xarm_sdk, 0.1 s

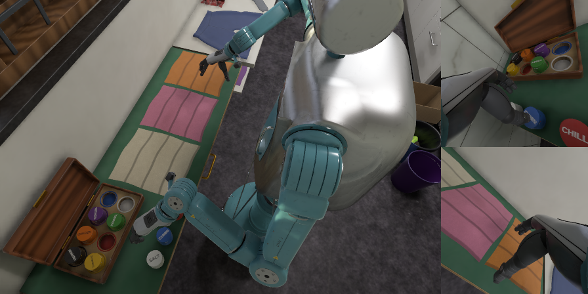R 400 -321 903, 0 0 -100, 100 0 0, 96, tips 15 -12 123, 21 106 124, 4 106 125. L 387 357 884, 1 0 -100, -71 -71 -1, 62, tips 15 -8 124, 21 -85 125, 4 -85 125. Base. Camera 162 506 1696, 12 -52 -85, -96 -29 4
right.set_servo_cartesian([399.8, -320.6, 902.9, -180.0, 0.0, 90.0])
right.set_gripper_position(850)
right.move_thumb(15.0, -12.0, 123.1)
right.move_index(21.2, 105.6, 124.3)
right.move_middle(4.0, 106.3, 125.3)
left.set_servo_cartesian([387.4, 357.1, 884.3, -179.6, -0.2, -45.0])
left.set_gripper_position(552)
left.move_thumb(15.3, -7.9, 124.4)
left.move_index(21.2, -85.3, 125.4)
left.move_middle(3.9, -85.2, 125.1)
base.move(0.0, 0.0, 0.0)

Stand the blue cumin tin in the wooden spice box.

right.set_servo_cartesian([400.0, -320.6, 903.0, -180.0, 0.0, 90.0])
left.set_servo_cartesian([364.2, 349.8, 860.3, -180.0, -0.1, -45.0])
left.set_gripper_position(558)
left.move_thumb(14.6, -7.5, 124.4)
left.move_index(21.1, -85.9, 125.3)
left.move_middle(3.9, -85.0, 125.1)
base.move(-0.2, -0.1, 0.0)
